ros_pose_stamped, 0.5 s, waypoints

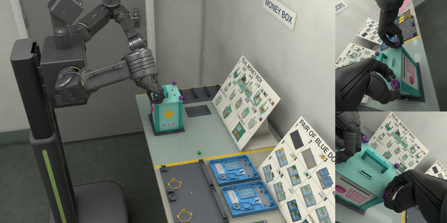R 412 -73 186, 0 0 -100, 99 -13 0, 12, tips 10 27 104, 21 52 105, 5 53 104, -8 34 53, -18 33 48. L 410 69 194, -1 1 -100, -56 83 2, 25, tips 13 -21 104, 20 -58 105, 5 -60 105, -9 -35 50, -18 -34 46. Base. Camera 198 -1426 1092, 16 80 -58, 98 -21 -2
right_pose: {position: {x: 0.4123, y: -0.0730, z: 0.1860}, orientation: {x: 0.751, y: 0.660, z: -0.002, w: 0.000}}
right_gripper: {position: 0.0125}
right_thumb: {thumb_x: 0.0103, thumb_y: 0.0273, thumb_z: 0.1039}
right_index: {index_x: 0.0208, index_y: 0.0519, index_z: 0.1051}
right_middle: {middle_x: 0.0051, middle_y: 0.0529, middle_z: 0.1045}
right_ring: {ring_x: -0.0082, ring_y: 0.0339, ring_z: 0.0528}
right_little: {little_x: -0.0178, little_y: 0.0330, little_z: 0.0477}
left_pose: {position: {x: 0.4098, y: 0.0694, z: 0.1945}, orientation: {x: 0.290, y: -0.957, z: -0.008, w: 0.002}}
left_gripper: {position: 0.0253}
left_thumb: {thumb_x: 0.0130, thumb_y: -0.0214, thumb_z: 0.1038}
left_index: {index_x: 0.0201, index_y: -0.0585, index_z: 0.1051}
left_middle: {middle_x: 0.0049, middle_y: -0.0601, middle_z: 0.1049}
left_ring: {ring_x: -0.0085, ring_y: -0.0349, ring_z: 0.0499}
left_little: {little_x: -0.0183, little_y: -0.0337, little_z: 0.0455}
base: {forward: 0.0000, left: 0.0000, turn_left: 0.000}

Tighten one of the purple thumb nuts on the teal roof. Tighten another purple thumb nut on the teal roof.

right_pose: {position: {x: 0.4127, y: -0.0737, z: 0.1858}, orientation: {x: 0.751, y: 0.660, z: -0.003, w: 0.000}}
right_gripper: {position: 0.0000}
right_thumb: {thumb_x: 0.0128, thumb_y: 0.0457, thumb_z: 0.0974}
right_index: {index_x: 0.0188, index_y: 0.0421, index_z: 0.1017}
right_middle: {middle_x: 0.0045, middle_y: 0.0456, middle_z: 0.1016}
right_ring: {ring_x: -0.0082, ring_y: 0.0340, ring_z: 0.0500}
right_little: {little_x: -0.0171, little_y: 0.0336, little_z: 0.0449}
left_pose: {position: {x: 0.4126, y: 0.0684, z: 0.1868}, orientation: {x: 0.319, y: -0.948, z: -0.001, w: 0.002}}
left_gripper: {position: 0.0137}
left_thumb: {thumb_x: 0.0126, thumb_y: -0.0286, thumb_z: 0.1046}
left_index: {index_x: 0.0204, index_y: -0.0575, index_z: 0.1053}
left_middle: {middle_x: 0.0048, middle_y: -0.0527, middle_z: 0.1049}
left_ring: {ring_x: -0.0085, ring_y: -0.0341, ring_z: 0.0554}
left_little: {little_x: -0.0173, little_y: -0.0328, little_z: 0.0498}
